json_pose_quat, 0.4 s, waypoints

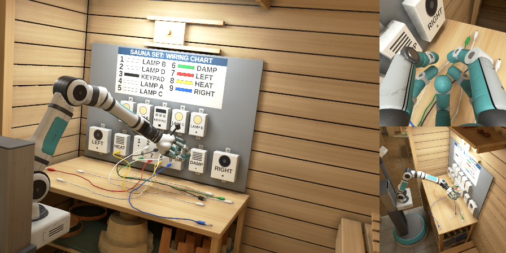R 694 -312 169, 47 -71 -52, -62 15 -77, 25, tips 0 -24 147, 24 -8 147, 10 13 146, 13 -17 93, -15 -5 147. Base. Camera -893 -927 609, 92 35 -17, 37 -92 11
{"arm": {"position": [0.694, -0.312, 0.169], "rotation": [0.033, -0.433, 0.757, -0.488], "gripper": 0.025, "thumb": [0.000, -0.024, 0.147], "index": [0.024, -0.008, 0.147], "middle": [0.010, 0.013, 0.146], "ring": [0.013, -0.017, 0.093], "little": [-0.015, -0.005, 0.147]}, "base": [0.000, 0.000, 0.000]}

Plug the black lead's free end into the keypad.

{"arm": {"position": [0.690, -0.358, 0.127], "rotation": [-0.064, -0.255, 0.867, -0.424], "gripper": 0.026, "thumb": [0.000, -0.025, 0.147], "ring": [0.013, -0.017, 0.094]}}
